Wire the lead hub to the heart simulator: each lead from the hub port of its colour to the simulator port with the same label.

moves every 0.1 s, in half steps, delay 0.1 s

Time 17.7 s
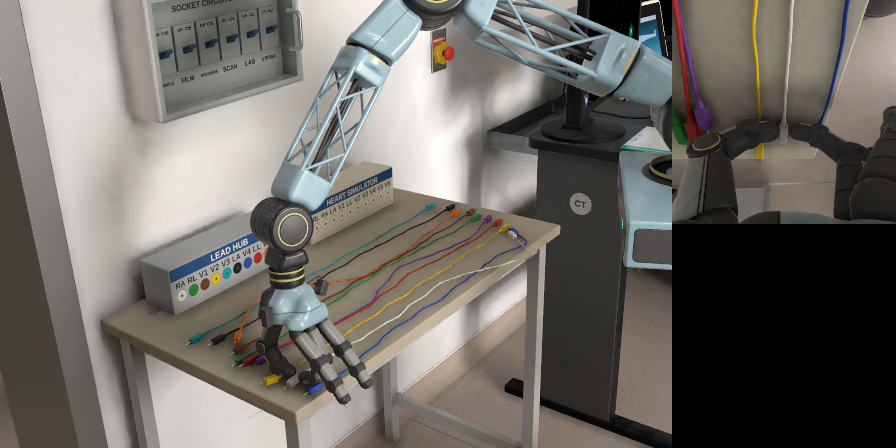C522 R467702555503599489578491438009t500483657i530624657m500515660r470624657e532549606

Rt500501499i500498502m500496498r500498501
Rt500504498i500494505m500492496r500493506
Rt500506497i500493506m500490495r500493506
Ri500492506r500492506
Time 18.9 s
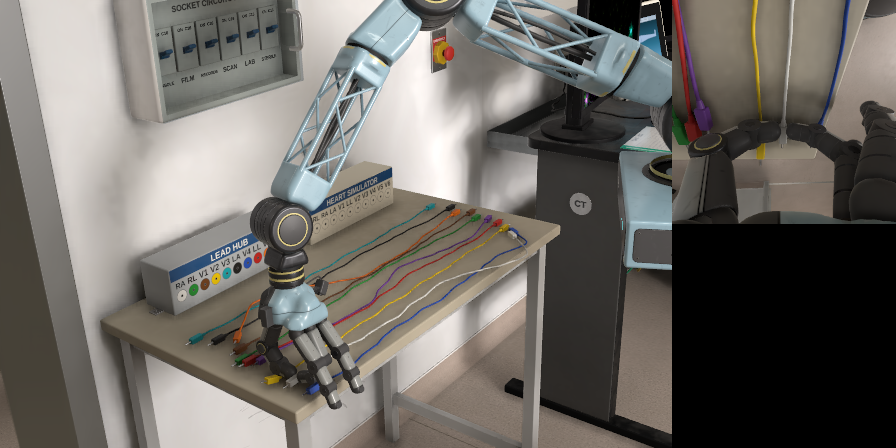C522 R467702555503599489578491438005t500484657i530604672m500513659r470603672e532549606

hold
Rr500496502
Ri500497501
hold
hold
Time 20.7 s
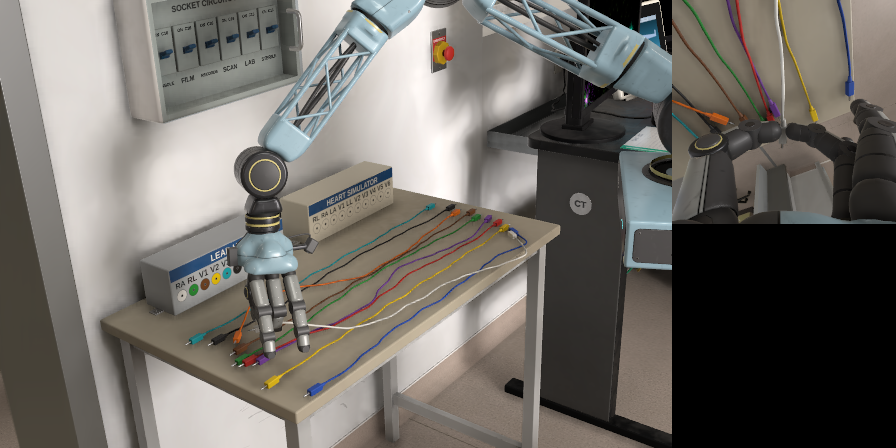C522 R453685574496598482536485408004t500484657i530595676m500512659r470595676e538541617

R432506589493562500500
R431510587493562500500
R433514586493564500500e485532510
R433518584491562501500e483534507
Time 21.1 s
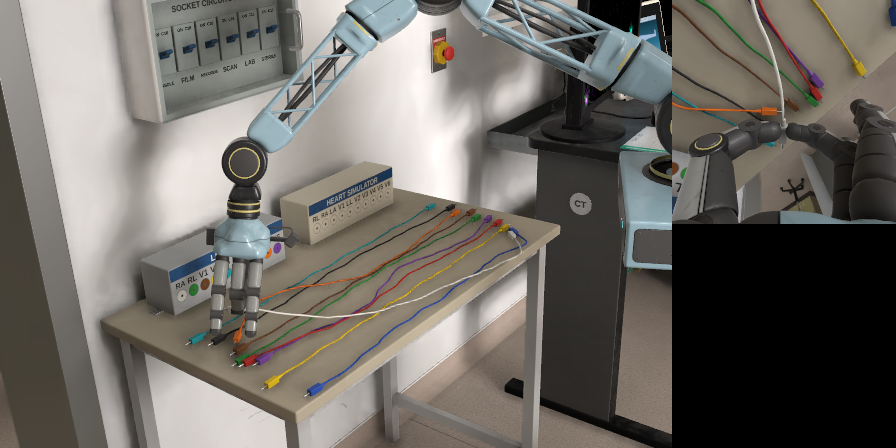C522 R439686591488597480494479402004t500484657i530595676m500512659r470595676e537547622

R436520577491558501500
R440524572493554500500
R448526559496544501500
R456524546497530502500
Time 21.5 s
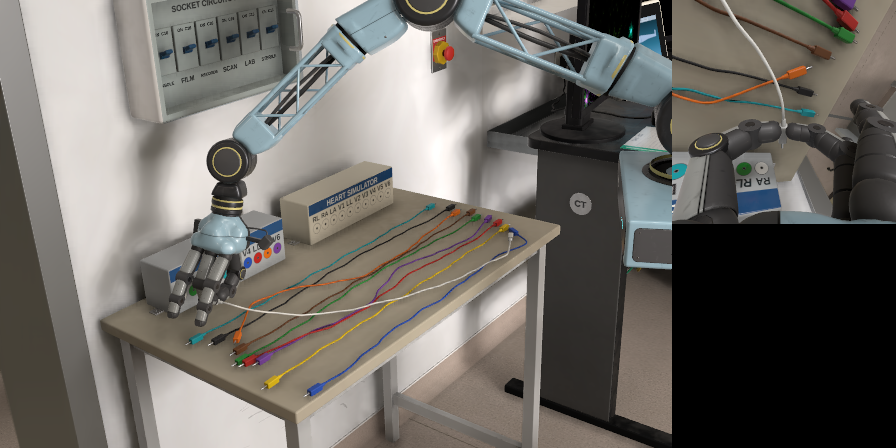C522 R426690608480596481455474415004t500484657i530595676m500512659r470595676e533555624

R468522531498516501500
R476516526
R485510513
R491502508
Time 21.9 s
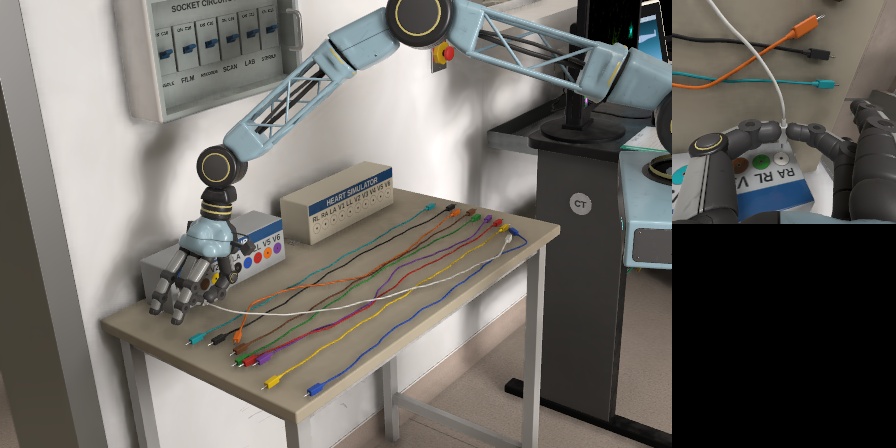C522 R419694615478596482443472423004t500484657i530595676m500512659r470595676e530563625

R497500502501500502500
hold
hold
hold
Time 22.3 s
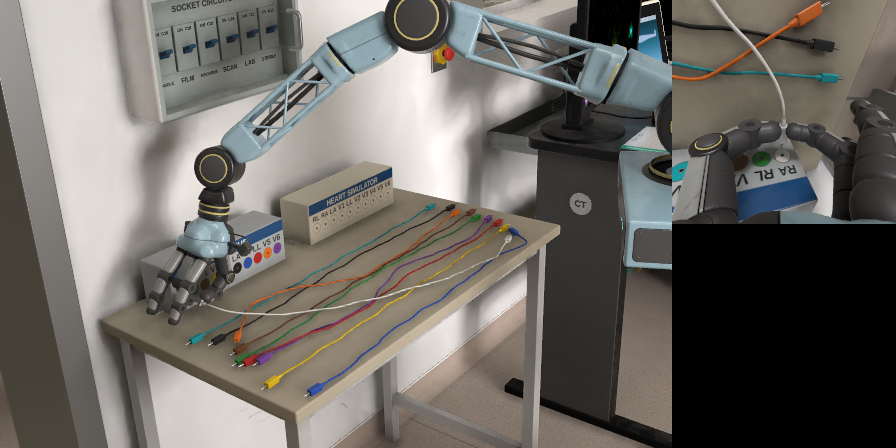C522 R417694616477596482443472423004t500484657i530595676m500512659r470595676e529564625

hold
R498498501500496500500
R495496503500494500500
R492498506500494500500
R493498507
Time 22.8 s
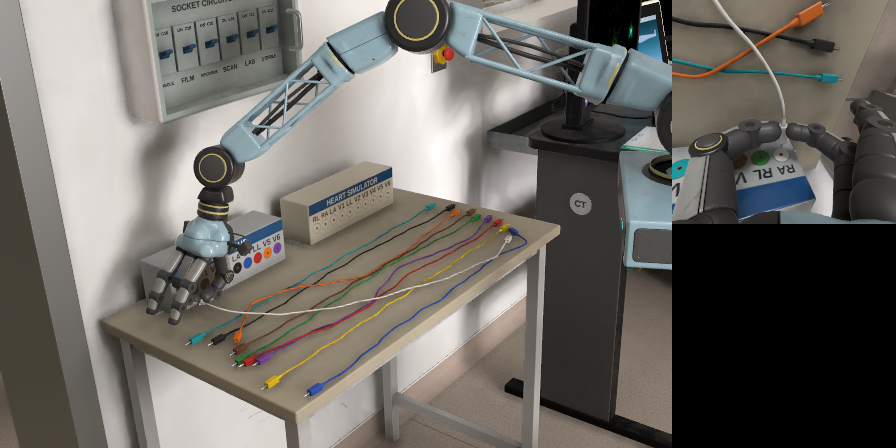C522 R417694616477596482445472421004t500484657i530595676m500512659r470595676e529564625

R493500507
R493500507
R493500504
R497500502
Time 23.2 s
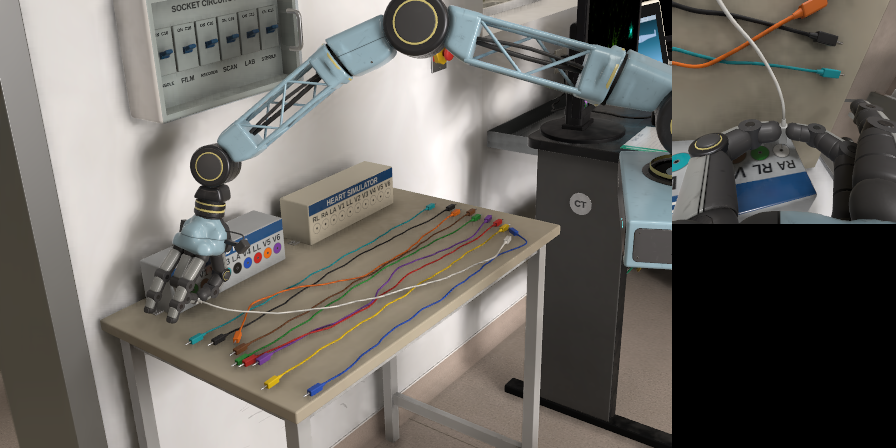C522 R415694618478596482446472421004t500484657i530595676m500512659r470595676e529566626

R498500504
R498500504
R496500505
hold
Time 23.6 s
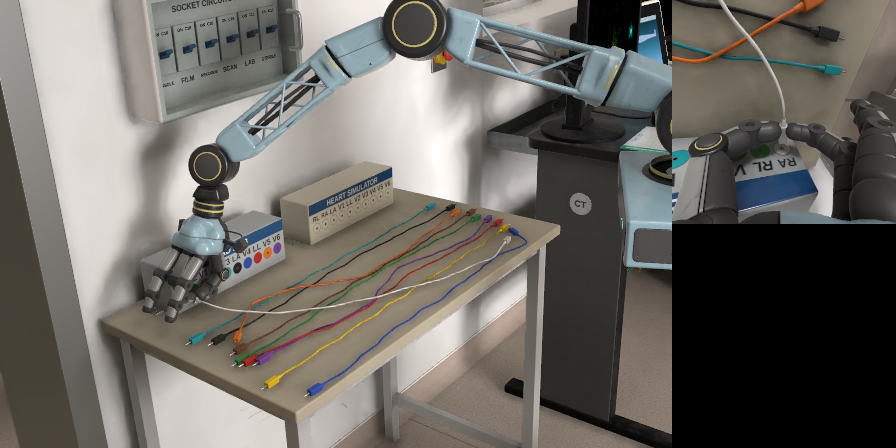C522 R415694618478596482446472421004t500484657i530595676m500512659r470595676e529567626

R495498503
hold
R497500502
hold
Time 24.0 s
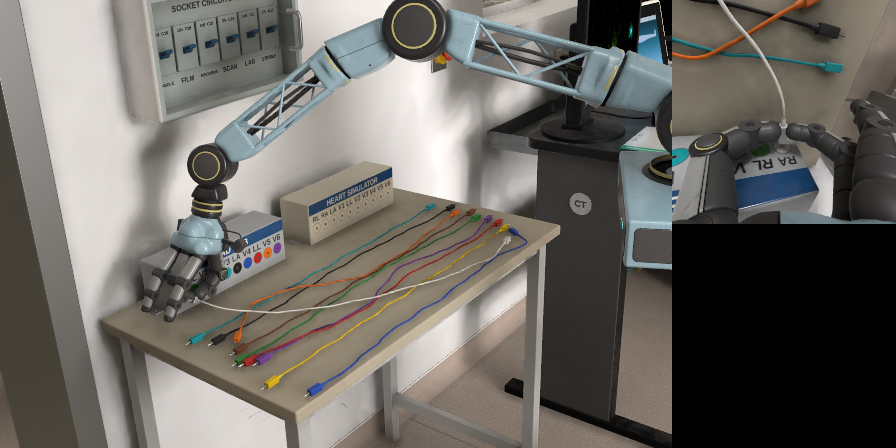C522 R414694619478596482446472421004t500484657i530595676m500512659r470595676e528568626

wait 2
R497500502
R493500504
R490500507
R490498507
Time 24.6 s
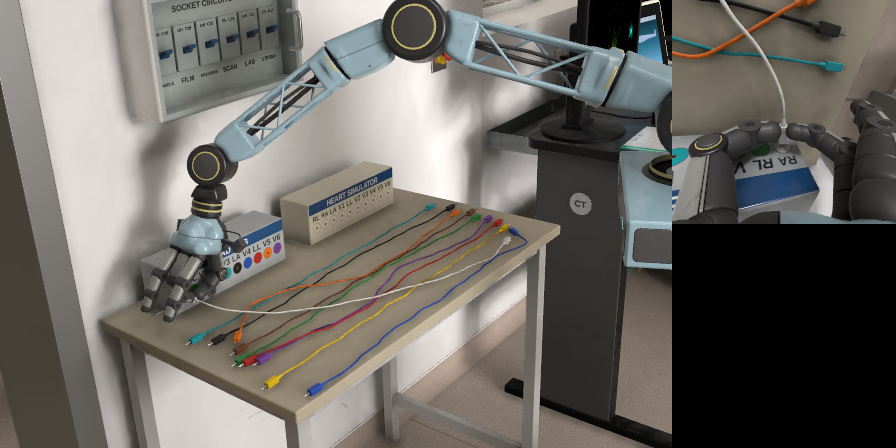C522 R414694619478596482446472421004t500484657i530595676m500512659r470595676e528568626

R492498506
hold
hold
hold
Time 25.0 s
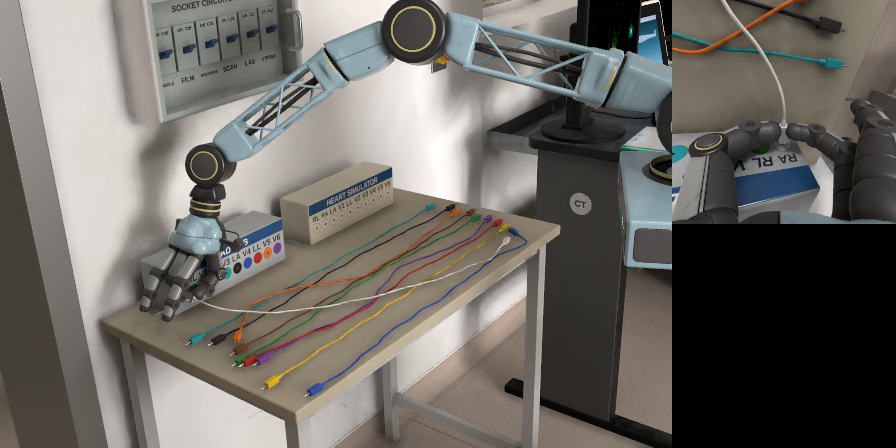C522 R413694619478596482446472421004t500484657i530595676m500512659r470595676e528569626

R495500503t500508496m500488493
R497500502t500501500m500498500
R498500501t500499500m500500501
R500500500m500501500
R502500499t500499499
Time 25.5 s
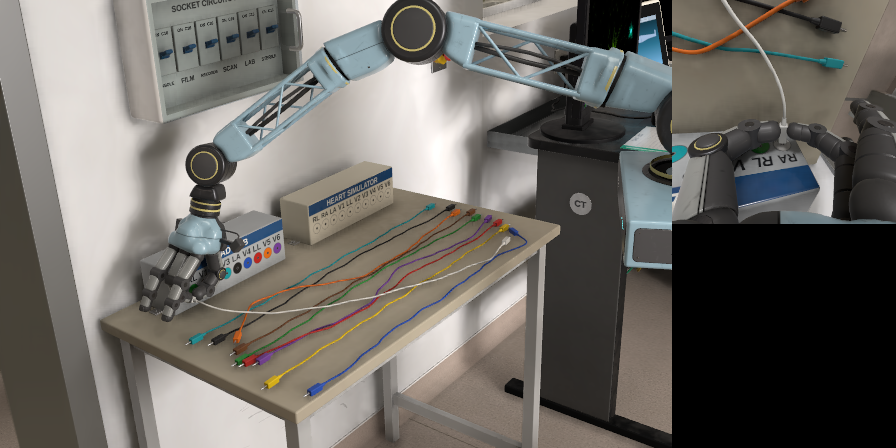C522 R413694619477596482446472421008t500483658i530595676m500514660r470595676e528569626

R503500498t500499500m500500499
R505502489t500496500m500503499
R506502484t500498500m500501499
R509502482502498503500
R508500487506496506500t500502501i500529480m500499501r500530480
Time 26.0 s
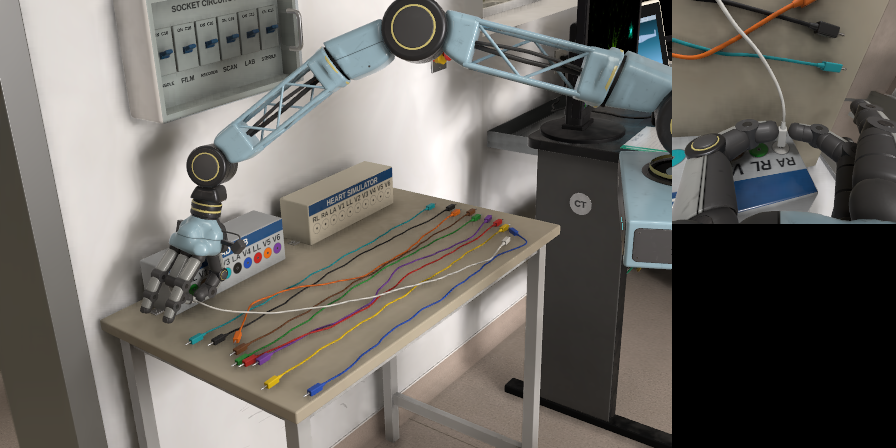C522 R414694618478596482446472421012t500481657i530595676m500516659r470595676e528568625

R507500493506496506500t500501501m500496501
Ri500525483r500525483
Rm500495500
R499498503m500495500
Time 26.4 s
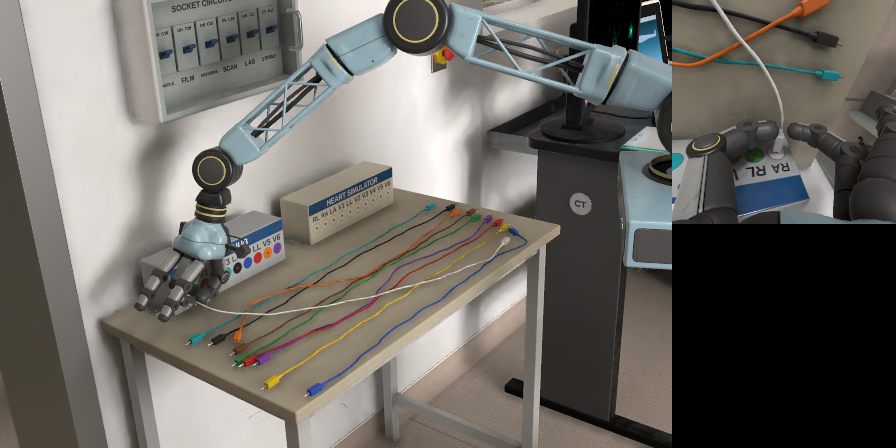C522 R415695616475596484448473419008t500481658i530624657m500513660r470623658e529565624

R498496504m500495500
R496496505t500502499m500499499
R493496507t500505498i500497502m500495497r500496503
R490498509t500508496i500493506m500492494r500493506
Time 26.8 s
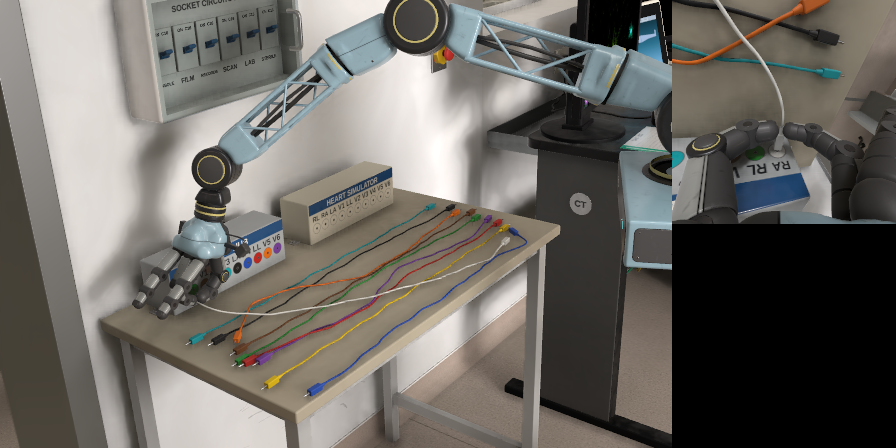C522 R415694617475596484448473419004t500481658i530625657m500508660r470625657e529565624

R486498512i500492507r500493506
R484498516t500508496i500492506m500489494r500492506
R486496514t500509495i500492506m500488493r500492506
R488496511i500492506r500492506
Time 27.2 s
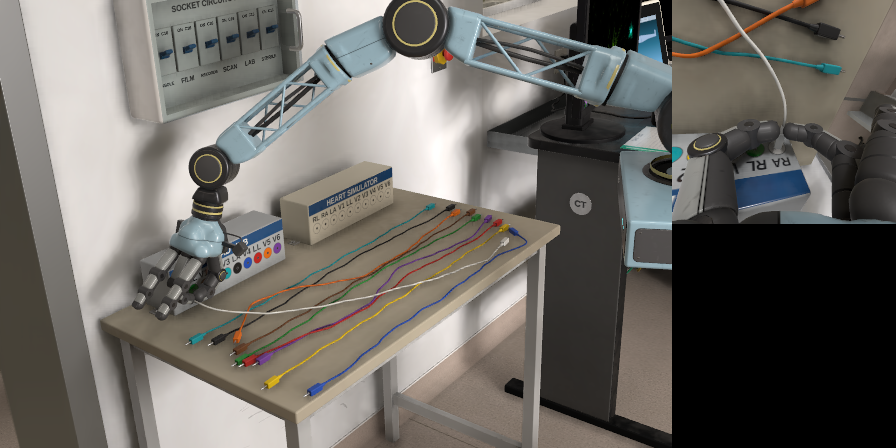C522 R413694618475596484448473419003t500483658i530617663m500509659r470617663e528567624

R493496504i500492505r500492505
R500498500i500492505r500492505
R503500498r500492505
R505500497t500510495i500493504m500488493r500492505
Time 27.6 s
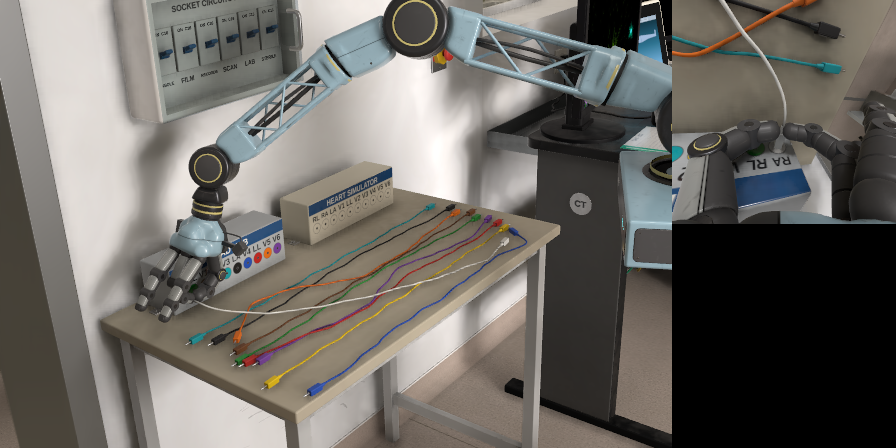C522 R413694618475596484448473419002t500483658i530607670m500508659r470607670e529566624

Rr500492504
R502500496
Ri500496502m500487493
R499500496r500497501
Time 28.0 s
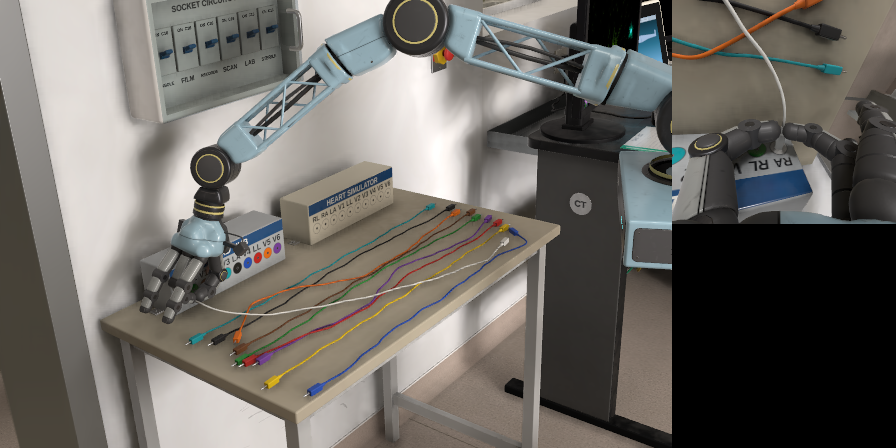C522 R414694618475596484448473419001t500484658i530600674m500508659r470597675e529565624

R501498497
Rt500508495i500502499m500490494r500501500
R503498498t500504497i500512493m500498497r500513493
R505494497t500498499i500521487m500507500r500517491
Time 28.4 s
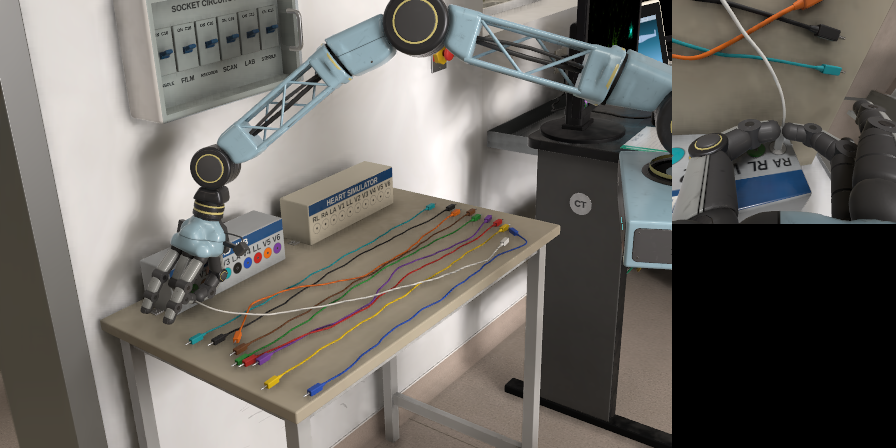C522 R414694617475596484448473419001t500483659i530599675m500508659r470596676e529565624

R508488497t500496500m500510501r500520487
R511476495500496500500t500494500i500513490m500511502r500517488
R517468486502488499500t500496500r500513489
R524462472504472499500i500505496r500508493
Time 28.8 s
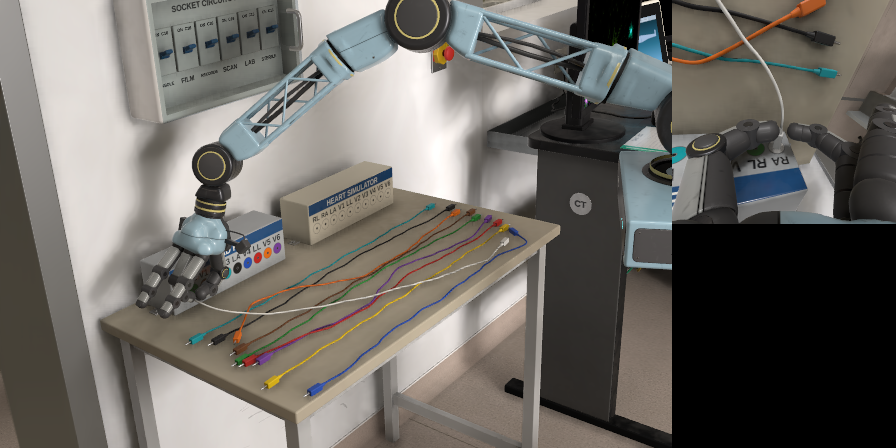C522 R415692616475596484449473418011t500481658i530618663m500516660r470617664e530563624

R532464454509452499500i500505496m500501500
R537470444512440499500
R538480438512434499500i500505496
R540490434511434498500t500501500
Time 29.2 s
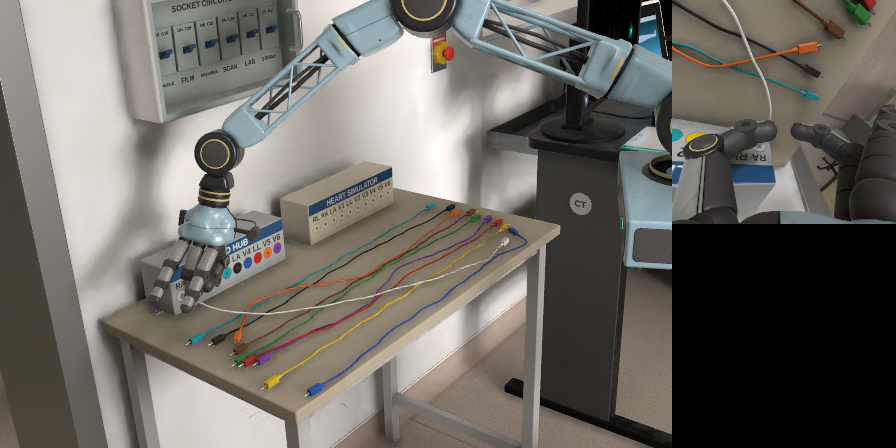C522 R421685608480596483474478406016t500479657i530622660m500518660r470624657e533556624

R540496434511434498500
R539500433512434497500i500502498
R538502431512434497500
R538506428511434498500
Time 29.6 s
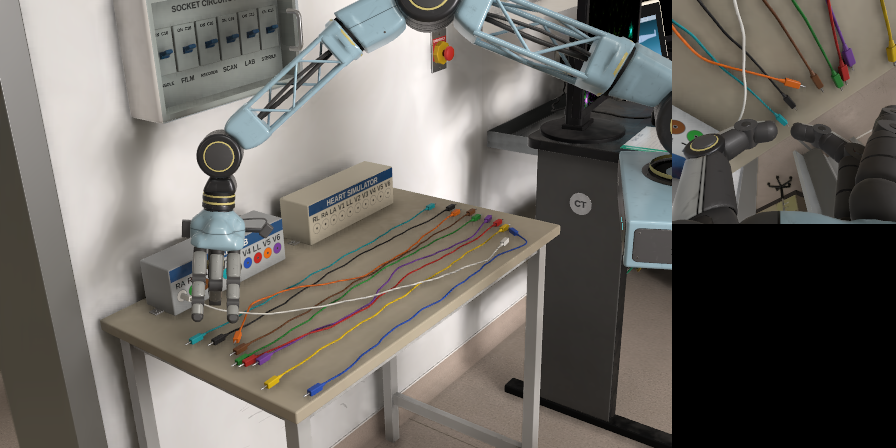C522 R429683596489598483520486403015t500480657i530623659m500518660r470624657e533553622

R539506433512434499500
R538504435512436499500
R537506437511442498500
R529506447508456497500
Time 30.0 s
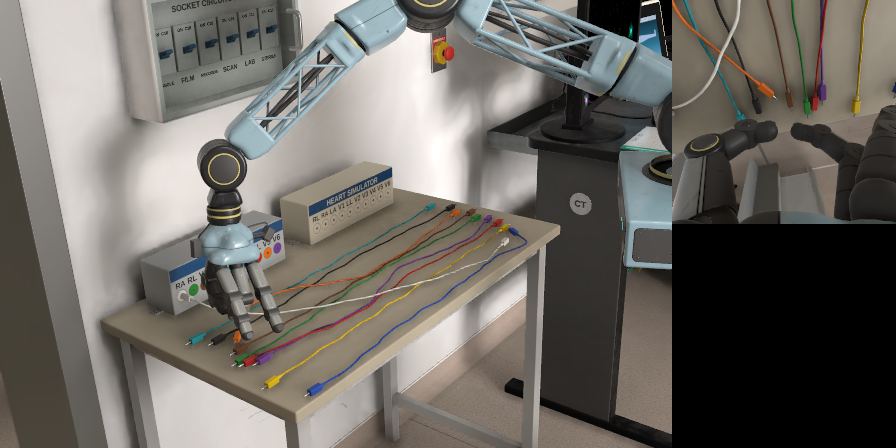C522 R438684580497599489565493425015t500480657i530623659m500518660r470624657e532551615

R523504463504476499500
R516502477
hold
R502500499
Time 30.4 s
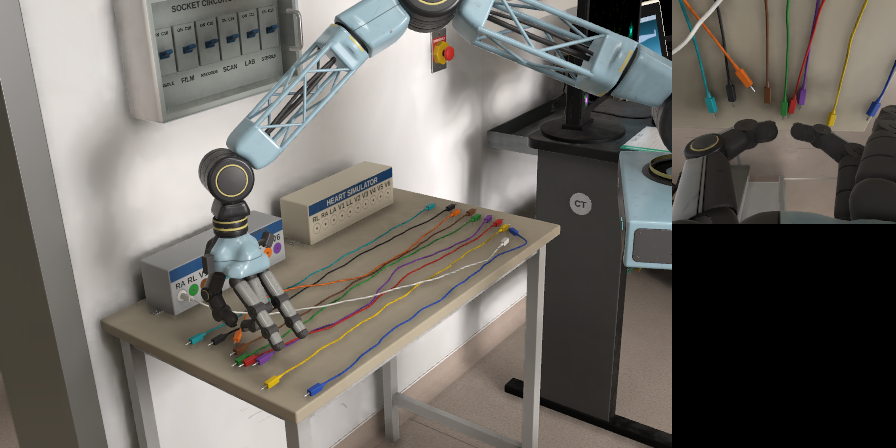C522 R443685573499600492576495436015t500480657i530623659m500518660r470624657e532550612

hold
hold
hold
R514514514t500498500m500502500
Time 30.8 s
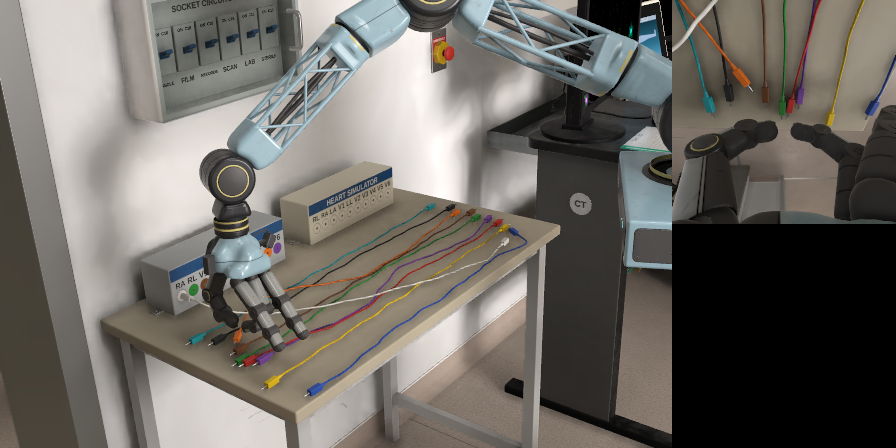C522 R443685573499600491576495435015t500480657i530623659m500518660r470624657e532550613

R530530530503500501500
R537544540504500502500
R531546535502500503500
R524548525
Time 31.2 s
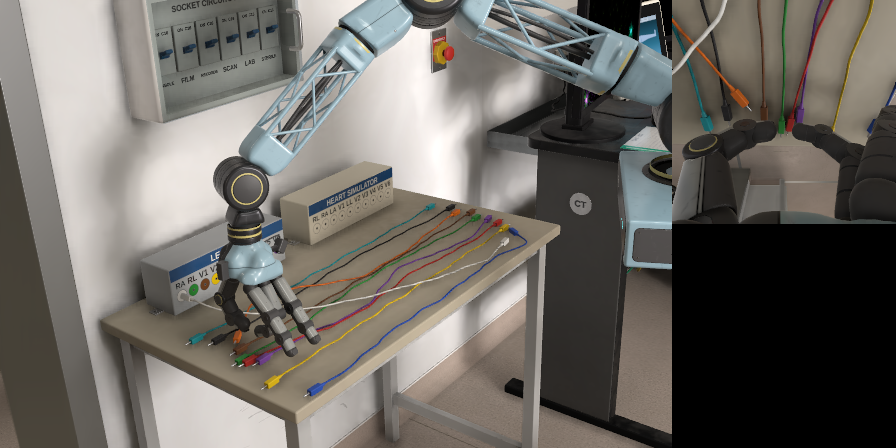C522 R448692579498600493576497435018t500478657i530623659m500520660r470624657e533549615

R516546516501500502500
R507538507
R501528502
R493516493
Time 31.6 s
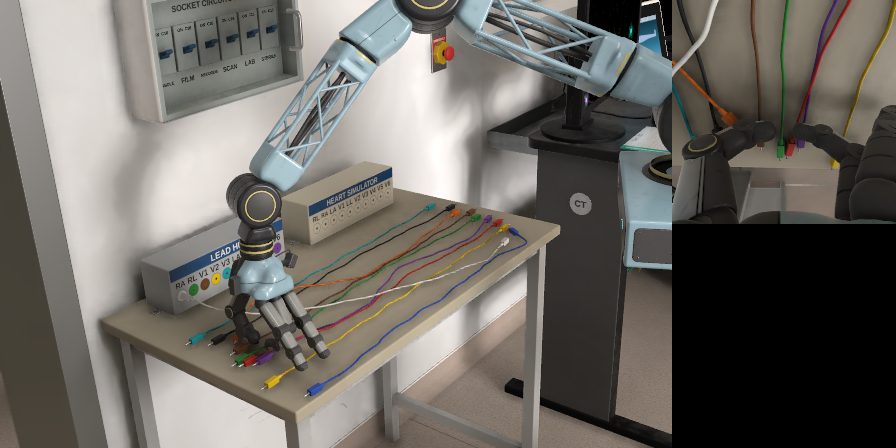C522 R450700582497600493576498435019t500478658i530623659m500520660r470624657e532552616

R485506481
R477502470t500499501
R475502466
R477504470
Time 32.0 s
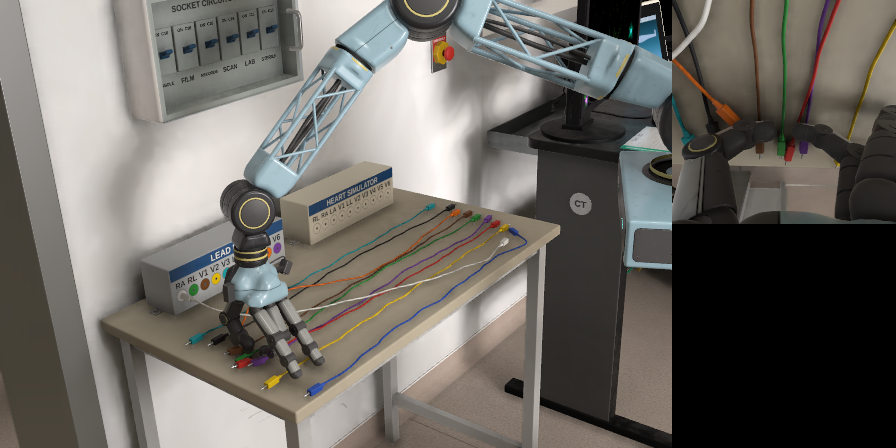C522 R447701578497600493576498435018t500478657i530623659m500520660r470624657e530555614

R483504475
R490504485m500500501
R494504492t500499501
hold
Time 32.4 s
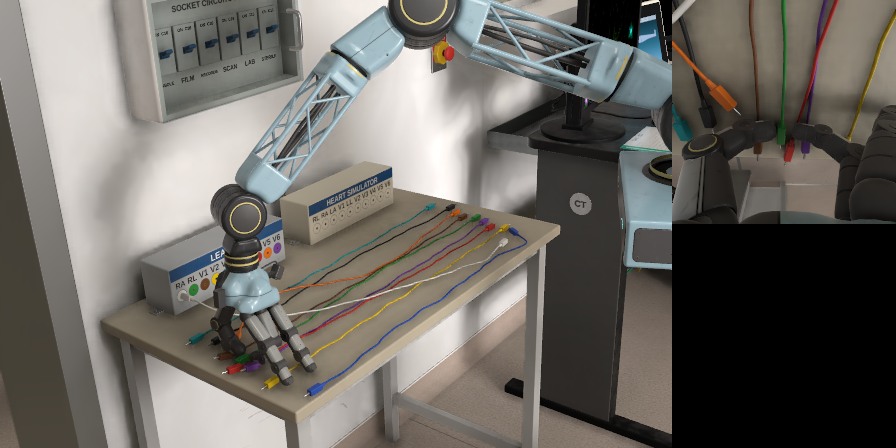C522 R444701574497600494576498435018t500478658i530623659m500520660r470624657e528558611

Rt500501501i500502498m500499501
Rt500505500m500496500
Rm500495500
hold
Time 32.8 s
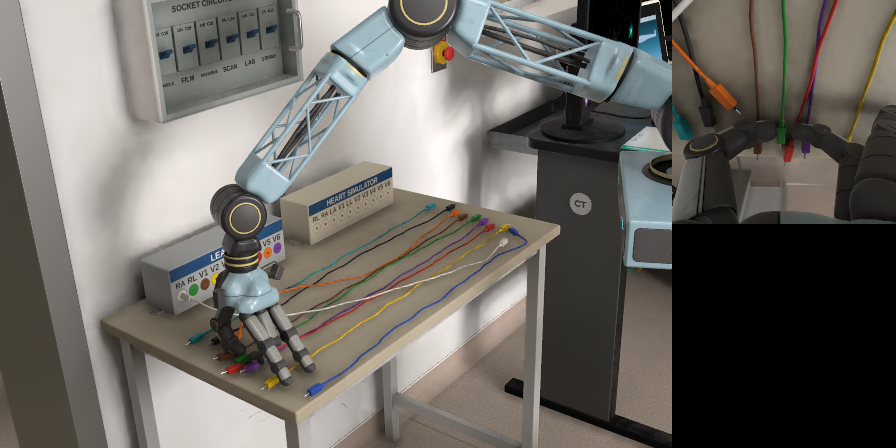C522 R444702574497600494576498435012t500481658i530622660m500517659r470624657e528558611

Rt500504500m500496500
Rm500496501
Rt500499500m500500501
Rt500501499i500501499m500496499r500498502
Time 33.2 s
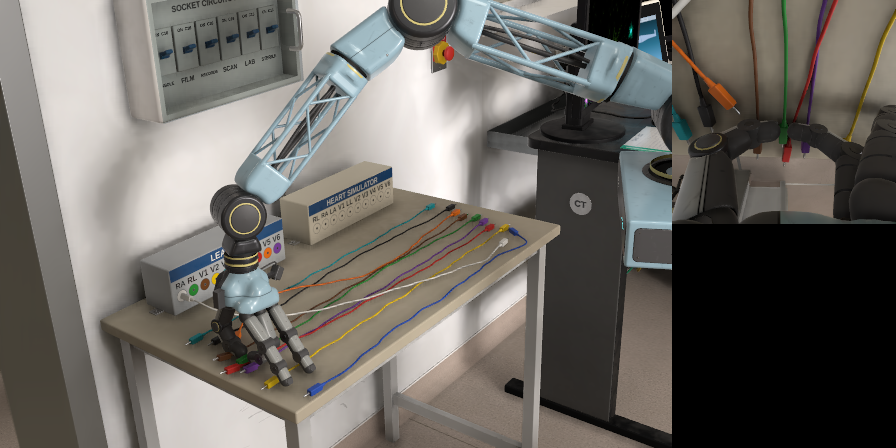C522 R444701574497600493576498435007t500483658i530622660m500514660r470624657e528558611

Rt500504497i500497502m500492496r500494505
Rt500506497i500493505m500490495r500493506
Ri500492506r500492506
Ri500493505r500492506
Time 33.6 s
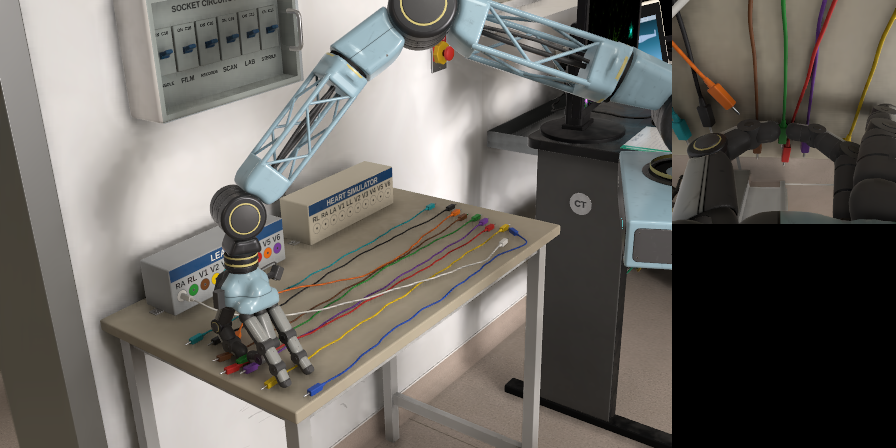C522 R444702574497600493576498435005t500483657i530617664m500512659r470619661e528558611

Ri500493505r500492506
Rr500492505
Rr500492505
Ri500495504r500492505
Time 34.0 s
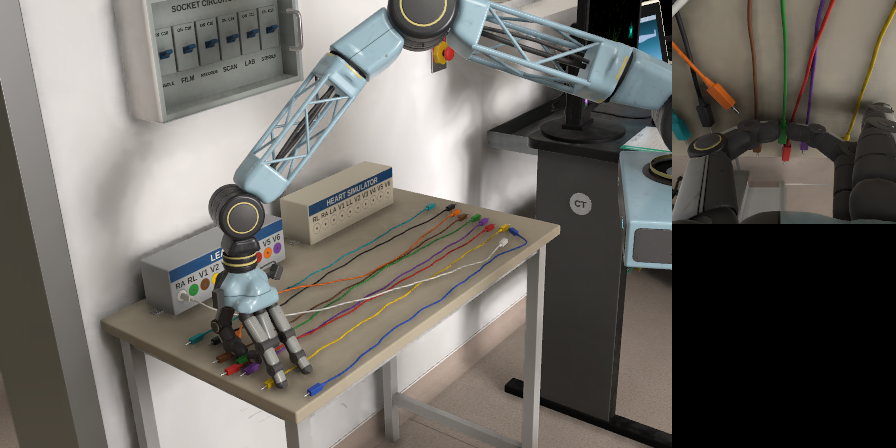C522 R444701574499600493576496435005t500483657i530613666m500512659r470608669e528559611

R498500501t500509495i500496503m500486493r500492504
R498492501t500513492m500480488r500492504
R498480501502502503500r500492504
R499466503501506502500t500513493i500497502m500479488r500494503
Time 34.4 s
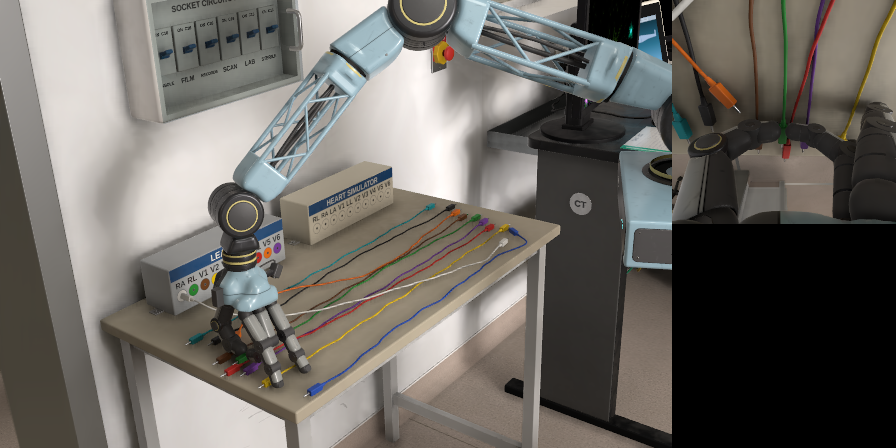C522 R444700574498600493576497435004t500484657i530610669m500512659r470601672e528558611

R497450509497518502500t500510495m500484491r500495503
R493436522494536502500t500507497i500499501m500489495r500494503
R489436541490552499500i500501499
R483444557487560499500t500508496m500488493r500498501
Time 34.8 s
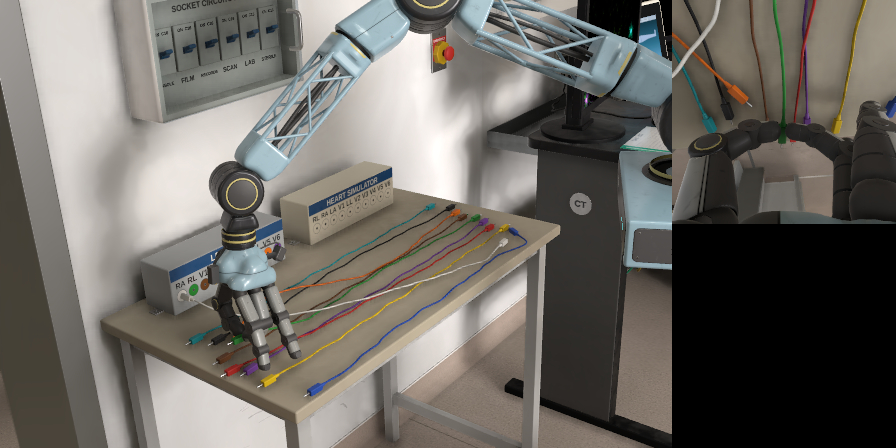C522 R443690577496599491564496423004t500484658i530606672m500512660r470595676e532551612

R477462573487562499500t500510494m500485491
R474478580487560499500t500511494i500498501m500483490
R473492581487560499500t500512493i500496502m500481488e508502530
R471502582487562499500t500513492m500479487
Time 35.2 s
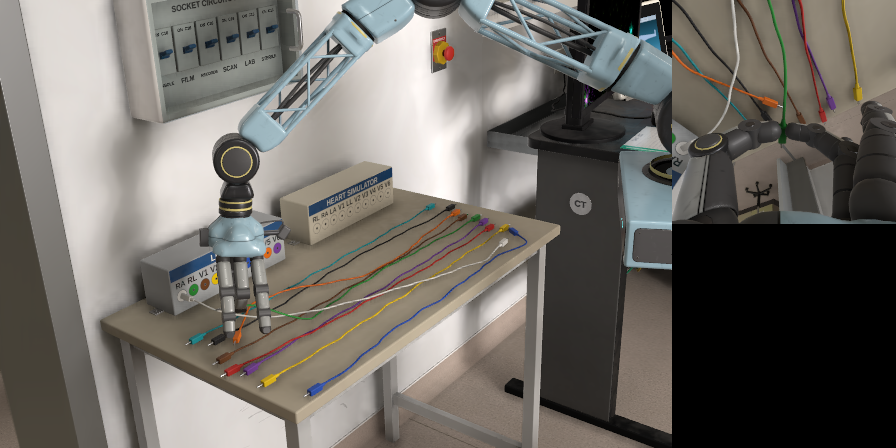C522 R438683593490598485521487403004t500484658i530605672m500512660r470594676e536547621

R470508581487562499500i500496502
R467514580487562499500t500514492i500496502m500478486
R466524578487562499500i500496502
R463530573487560499500
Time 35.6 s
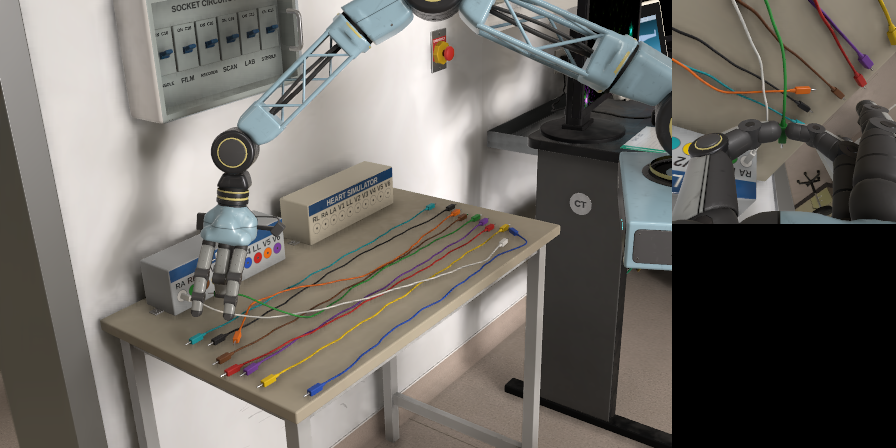C522 R432685607485597482483479404004t500484658i530601674m500512660r470594676e536549625

R463530563490556499500i500497501
R465532555491548501500
R469528540494534502500i500497501
R476526528
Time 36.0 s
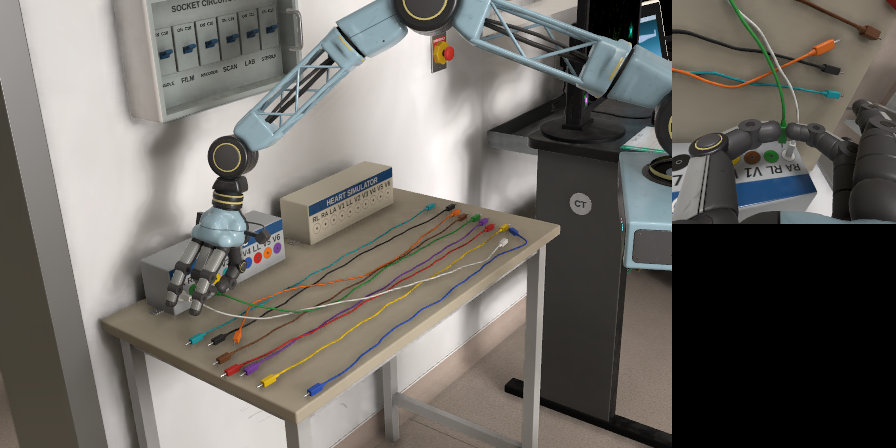C522 R424692620478596481447472420004t500484658i530597675m500512660r470594676e533558629

R482514517500506500500
R490508509t500513493i500498501m500480488
R493500507t500509495i500496502m500485492r500498501
Rt500507497m500490495
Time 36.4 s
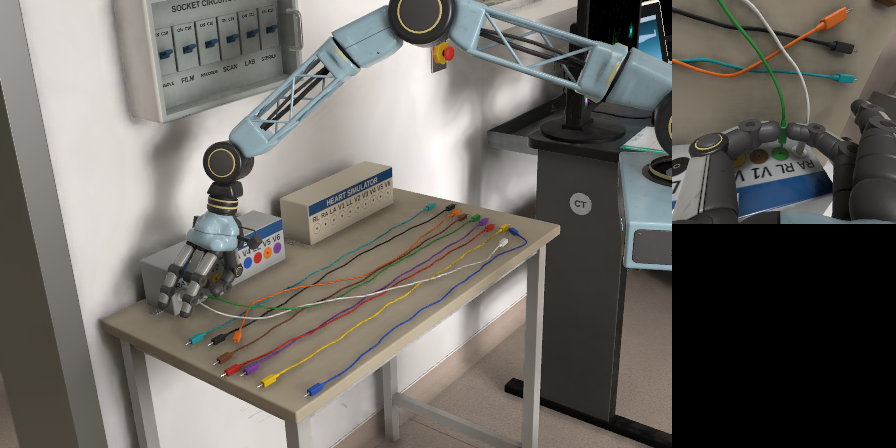C522 R421694622478596482445472421004t500485658i530595676m500512660r470594676e532562629

Ri500498501r500499500
Rm500489494r500501500
Rt500507496i500501499
hold
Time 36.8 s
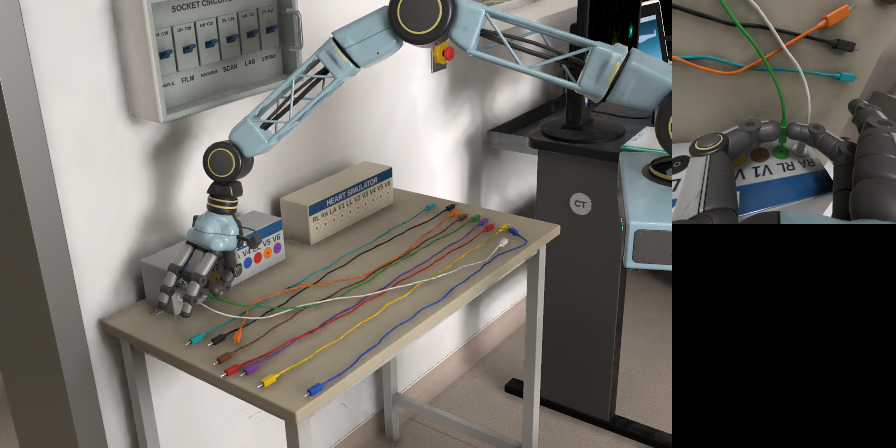C522 R421694623478596482445472421004t500484658i530593677m500512660r470594677e532562629

hold
R498498501
R495498503500498500500
R493498507
R493500507
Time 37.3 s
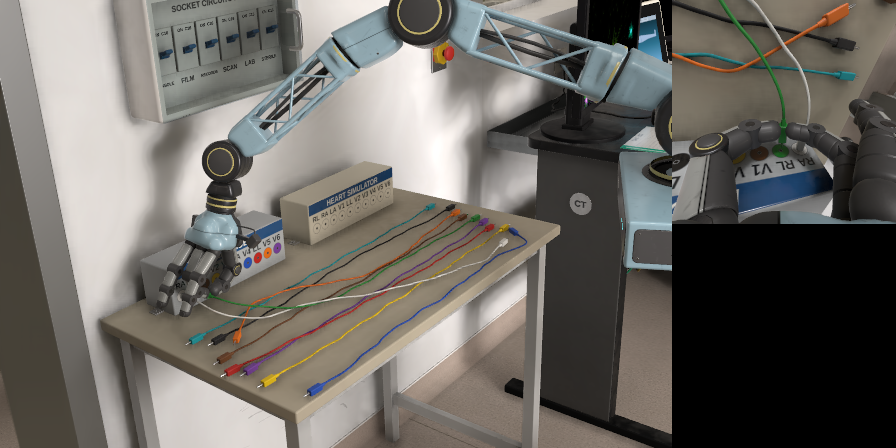C522 R420694623478596482446472421004t500484658i530594676m500512660r470594677e532562629

R491500508
R490500507
R490500509t500508495i500501500m500487493r500501499
R490500509t500510494m500485491
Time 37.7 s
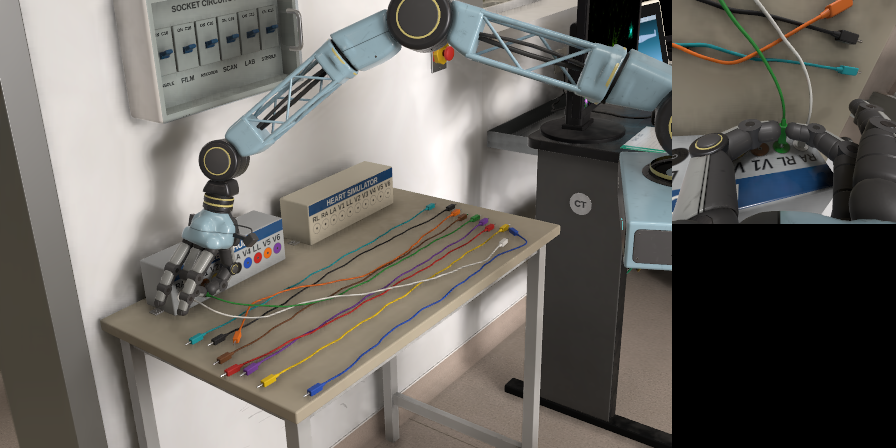C522 R419694625478596482446473421004t500484658i530594676m500512660r470594677e531564630

R491498508t500511493m500483489
R492500506t500512493m500481488
Rt500513492m500479487
Rt500514492m500478486
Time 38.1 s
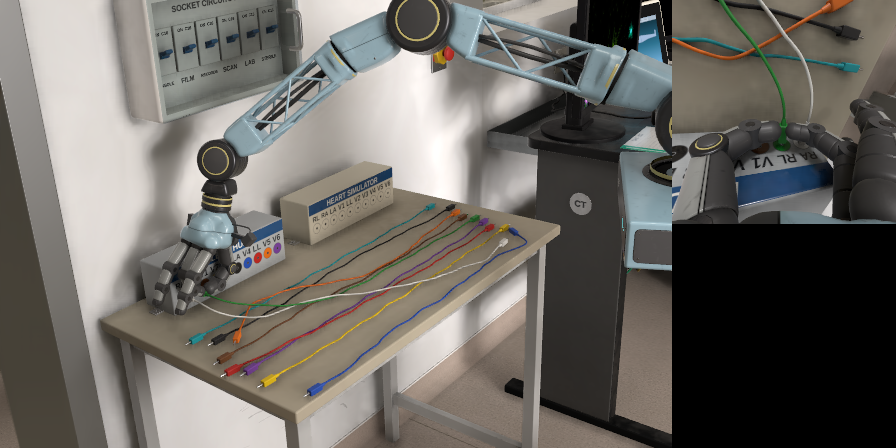C522 R418694625478596482446472421004t500484658i530595676m500512660r470595676e531566630

hold
Rt500511494m500483490
Rt500504498m500494497
R495498503t500499500m500500501
R498498501m500501500
R502500499t500499500
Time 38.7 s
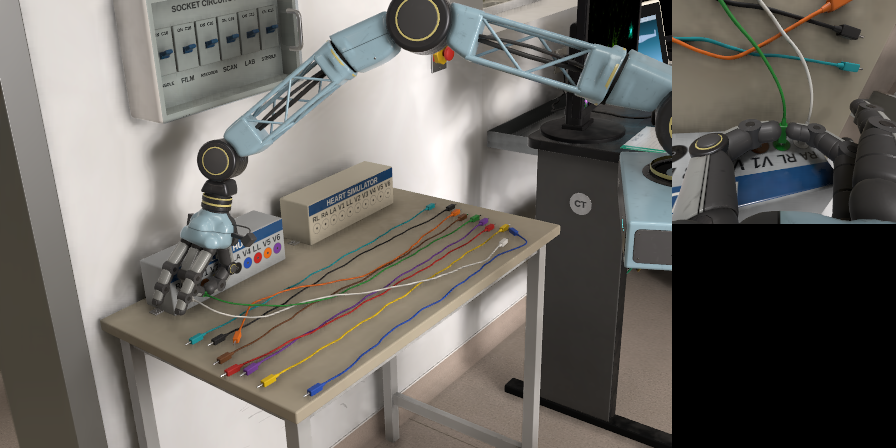C522 R418694625478596482446472421005t500484658i530595676m500513660r470595676e531565630

R503502498t500499500m500501499
R505502497t500496500m500503499
R505502489t500494500i500510495m500506500r500509496
R506502484t500497500i500515492m500503500r500515492
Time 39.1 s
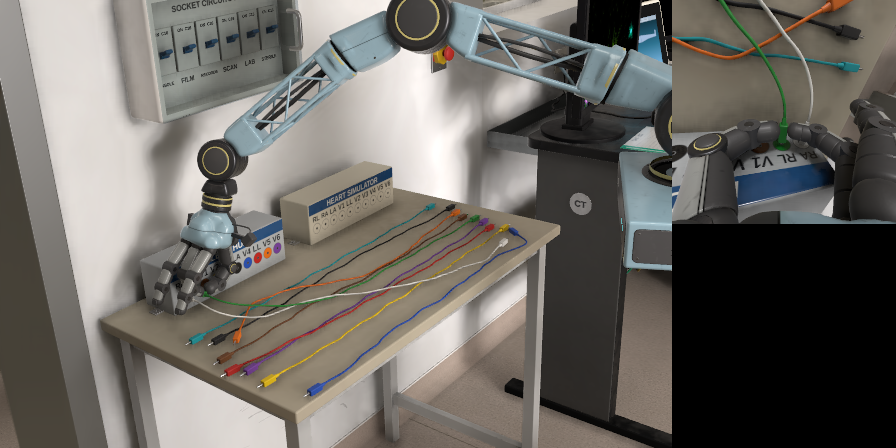C522 R419694625478596482446473421010t500482658i530595676m500515660r470595676e531565630

R508502483502496503500t500501500i500517490m500501500r500516491
R509502489504494507500t500504500i500523484m500498500r500522484
R509502492t500502500i500517487m500495500r500517487
Rm500495500
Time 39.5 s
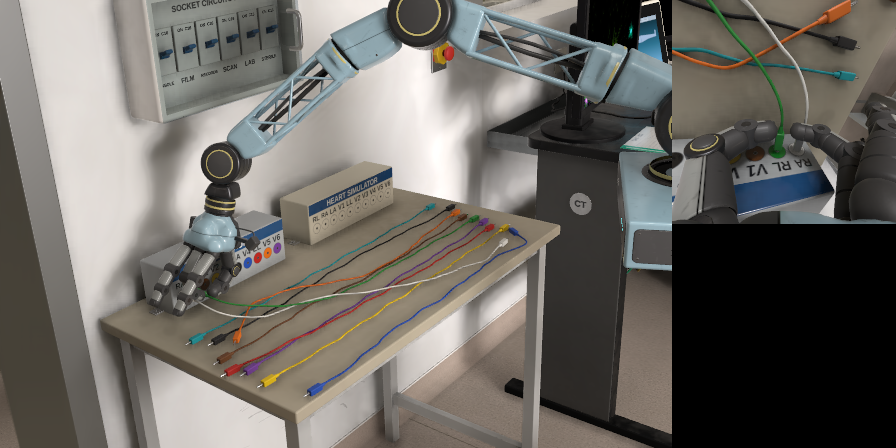C522 R420694622476596483448472419014t500480658i530613666m500517660r470613666e531562629

Rm500495500
R497498502m500495500
R498496504m500495500
R494496506m500495500
